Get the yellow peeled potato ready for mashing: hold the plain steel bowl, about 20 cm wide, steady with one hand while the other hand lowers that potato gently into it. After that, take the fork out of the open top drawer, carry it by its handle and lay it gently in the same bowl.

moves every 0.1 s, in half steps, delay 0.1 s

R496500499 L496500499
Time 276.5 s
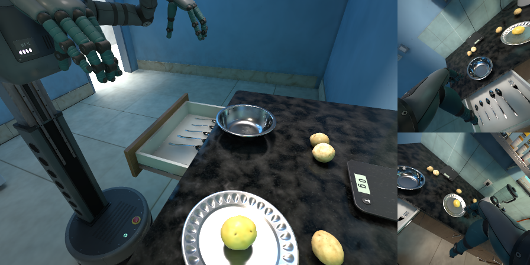C536 R454527337500600500592500460096t515488623i521606624m504606625r487607622l472604602e389508302 L490535433500600500408500540096t515512623i521394624m504394625r487393622l472396602e444525492

R496502499 L498502498
R498512500e502512502 L498510500e504514497
R498524500e502526502 L496522501e504526497
R498532500e502538502 L496534501e503538495
R498542498e502544500 L498542498e502544498
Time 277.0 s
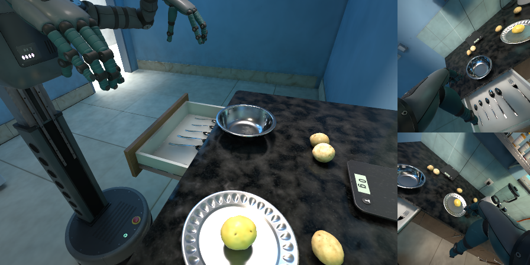C536 R454532337500600500592500460096t515488623i521606624m504606625r487607622l472604602e389513303 L490540433500600500408500540096t515512623i521394624m504394625r487393622l472396602e444530492

R496552499e500548498 L498552498e498546500
R496546499e500544498 L498546498e498542500
R496534501e500536500 L496534501e502536498
R498536500e500536500 L496534501e502538498
R498534498e502536502 L496534501e504538497
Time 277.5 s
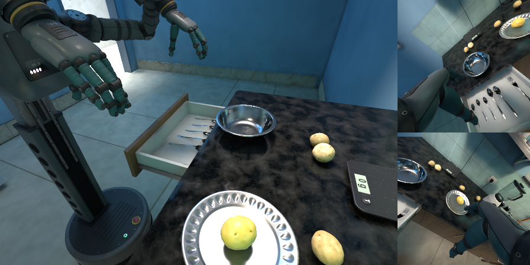C536 R454544337500600500592500460096t515488623i521606624m504606625r487607622l472604602e389524302 L490552433500600500408500540096t515512623i521394624m504394625r487393622l472396602e443541493

R498538498e502542502 L498538498e504540497
R498542498e502544502 L498542498e503544495
R498540500e502540500 L498538500e504542497
R496538501e500540500 L498536500e504540497
R496542499e502544500 L498542500e504544497
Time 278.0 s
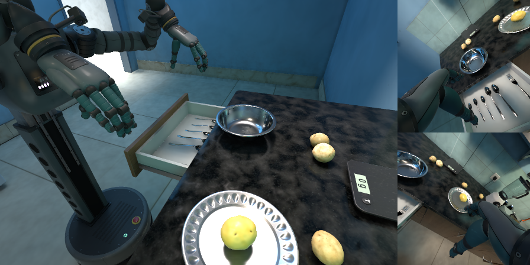C536 R454556337500600500592500460096t515488623i521606624m504606625r487607622l472604602e389535302 L490563433500600500408500540096t515512623i521394624m504394625r487393622l472396602e443552493

R498540498e502544502 L496542499e503546495
R498540500e502542502 L496540499e503544495
R498540500e502542500 L498540498e502542498
R496536501e500538500 L498534500e504536497
R496536499e500538502 L498534500e504538497
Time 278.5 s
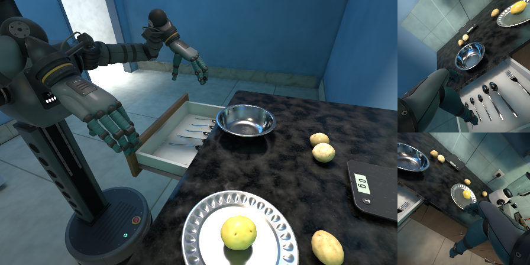C536 R454567337500600500592500460096t515488623i521606624m504606625r487607622l472604602e389546302 L490575433500600500408500540096t515512623i521394624m504394625r487393622l472396602e443563493

R498532498e502540502 L498532500e507542493
R498524498e505532503 L496524499e508538490
R498514500e502518502 L496512499e505522495
hold
L498500500
